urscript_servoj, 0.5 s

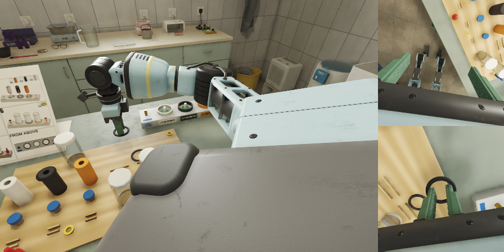R joints 92 62 -64 84 79 -96 -13, 524 -464 74, -1 -1 -100, 52 -85 0, 19. L joints 126 3 -67 84 -80 114 -94, 431 -34 318, 0 0 -100, 0 -100 0, 110. Torso joints 432. Base. Head -70 40. Camera 129 -80 502, 26 -72 -64, -94 -34 0
servoj([1.6033, 1.0866, -1.1203, 1.4654, 1.3826, -1.6701, -0.2195]) # right
rq_move(211) # right
servoj([2.1921, 0.0504, -1.1716, 1.4663, -1.3924, 1.9925, -1.6460]) # left
rq_move(0) # left
set_torso([0.432])
set_base([0.000, 0.000, 0.0000])
set_head([-1.2213, 0.6954])

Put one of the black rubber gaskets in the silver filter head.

servoj([1.6170, 1.2622, -1.1020, 1.3200, 1.4400, -1.6687, -0.5239]) # right
rq_move(197) # right
set_base([0.000, 0.000, 0.0001])
set_head([-1.2201, 0.6956])
